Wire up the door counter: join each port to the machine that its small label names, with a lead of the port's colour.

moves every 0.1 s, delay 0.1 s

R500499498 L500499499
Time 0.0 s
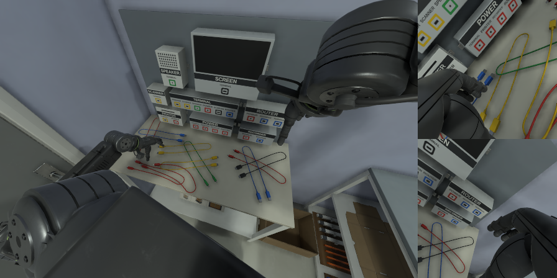C550 R546559308500600500550500587080t513490603i518589604m503590605r489590602l476588586e589494238 L435641348500600500450500413081t513510603i518411604m503410605r489410602l476412586e396598259 E530550

Rm500499500
Ri498500500m500484499r500491501l500498501
Ri496500500m500463488r500464495l502480506
R501500498i496500500m501453468r502446473l505455497 L501499498
Ri497500500m502464463r502456456l506448473
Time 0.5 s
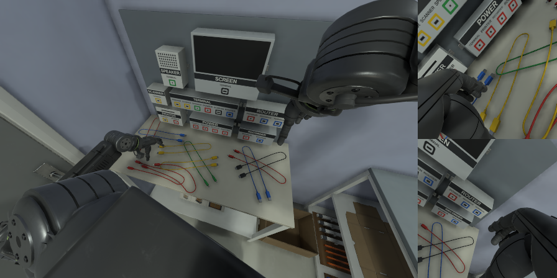C550 R546559308500600500550500587073t513490603i515589604m503562599r489566601l477576590e589494238 L435641348500600500450500413081t513510603i518411604m503410605r489410602l476412586e396598259 E530550

Rm501484473l503467461
Rm501496488l502489470
Rm500499494l500500486
Rm500500496r500501496l501500495
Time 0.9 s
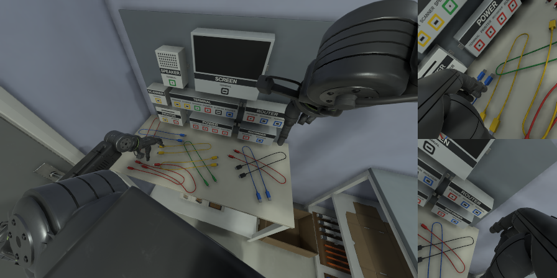C550 R546559308500600500550500587061t513489603i513589604m505537566r491533560l482532554e589494238 L435641348500600500450500413081t513510603i518411604m503410605r489410602l476412586e396598259 E530550

Rl500501497 Lm500501500
Rr500501497l500500499 Li498500500m500516499r500509501l500502501
Rl500500499 Li497500500m500537488r500536496l502520506
Li496500500m501547468r502554473l505545497
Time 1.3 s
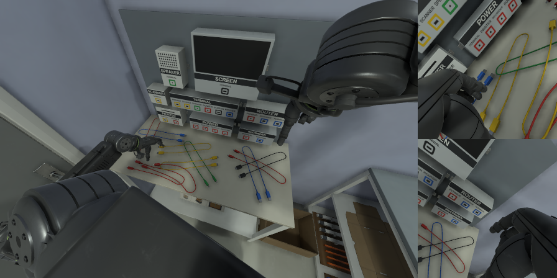C550 R546559308500600500550500587061t513489603i513589604m505537563r491534556l482533550e589494238 L435641348500600500450500413081t513510603i517411604m503420605r489415603l477414587e396598259 E530550

Li497500500m502536463r502544457l506552473
Lm501516473r502521462l504533460
Li499500500m501504488l502511468
Lm500501494l500500488
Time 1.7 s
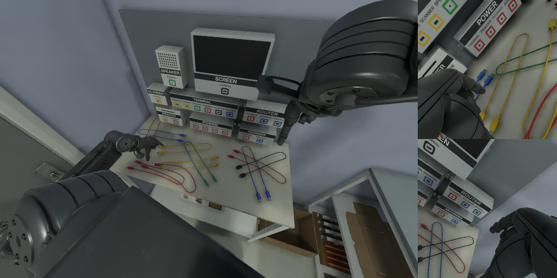C550 R546559308500600500550500587061t513489603i513589604m505537563r491534556l482533550e589494238 L435641348500600500450500413061t513510603i513411604m505463567r491467562l482468558e396598259 E530550

Lm500500496r500500498l500500496
R500500498 Lm500500497r500500498
R497502498500500503500 Ll500499498
R492506498499500507500 Lr500500498
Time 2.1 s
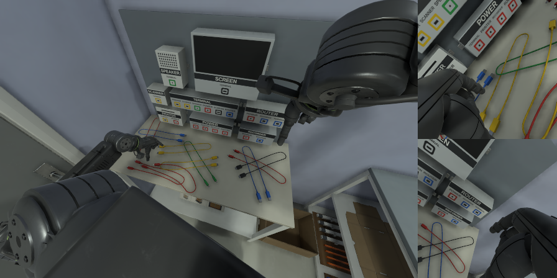C550 R546559308500600500550500587061t513489603i513589604m505537563r491534556l482533550e589494238 L435641348500600500450500413061t513511603i513411604m505463563r491467558l482468551e396598259 E530550

R486510497498499513500
R479514495496499518500e515518511
R473517493495500524500e520525514 Lr500499499
R468517491493501529500e524532516
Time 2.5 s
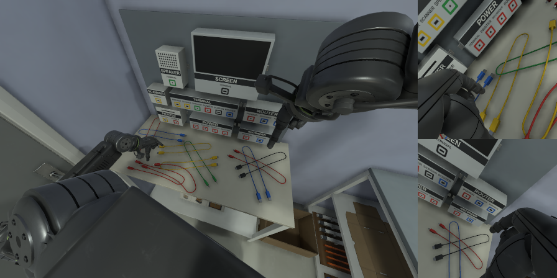C550 R539563307484599496548511587061t513489603i513589604m505537563r491534556l482533550e592497240 L435641348500600500450500413061t513511603i513411604m505463562r491467556l482467550e396598259 E530550

R463516489492503535500e527537515
R460512488490504540500e529544515
R459506487488506544500e530551513
R460499486485509548500e531559511
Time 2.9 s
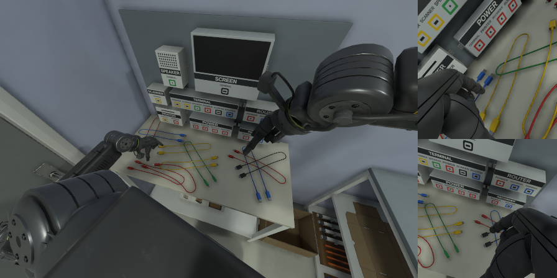C550 R525568304445583488541539583061t513489603i513589604m505537563r491534556l482533550e600509246 L435641348500600500450500413061t513511603i513411604m505463562r491466556l482467550e396598259 E530550

R464491487482511552500e530566507
R470483489479513555500e529572502
R476475491477513557500e523575499
R481468491476511558500e519578495
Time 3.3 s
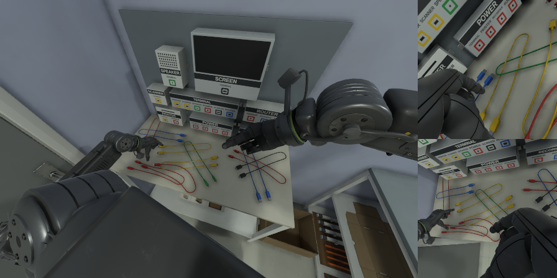C550 R511563300406532486515574566061t513489603i513589604m505537563r491534556l482533550e610530249 L435641347500600500450500413061t513511603i513411604m505463562r491466556l482467550e396598259 E530550

R486461493477508559500e512581494
R493455494478506560500
R503450499480506562500
R517451505481508562500
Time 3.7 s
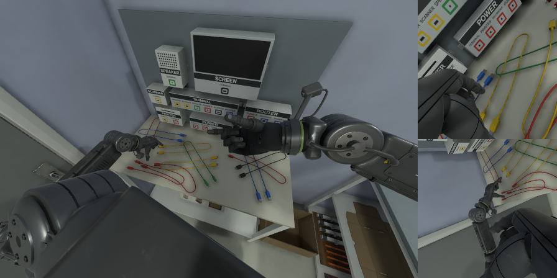C550 R506546298408461496463582544061t513489603i513589604m505537563r491534556l482533550e615556247 L435641348500600500450500413061t513511603i513411604m505463562r491466556l482467550e396598259 E530550

R534458514480512561500
R552471522477516559500
R568487529474519557500
R580507533471522555500e463575463
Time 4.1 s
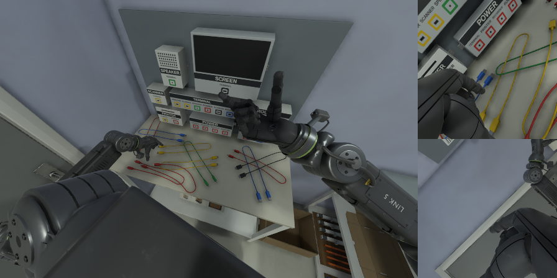C550 R520531305457413524420549535061t513489603i513589604m505537563r491534556l482533550e610585243 L435641347500600500450500413061t513511603i513411604m505463562r491466556l482467550e396598259 E530550

R590527534468525552500e457570459
R596548531464526550500e452564455
R598569525460525548500e449556453
R594587514459523547500e447548453 L500499499
